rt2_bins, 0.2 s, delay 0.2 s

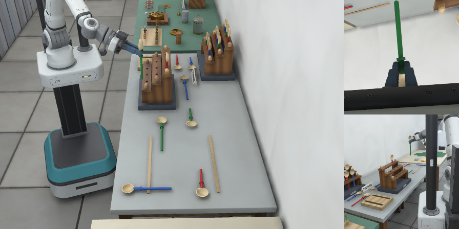R 617 314 1220, 45 80 -40, -87 49 0, 11. Base. Camera 2016 -24 1969, -75 26 -60, 33 95 0

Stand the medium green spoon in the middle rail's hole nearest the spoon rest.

0 128 127 128 128 128 128 255 112 129 145
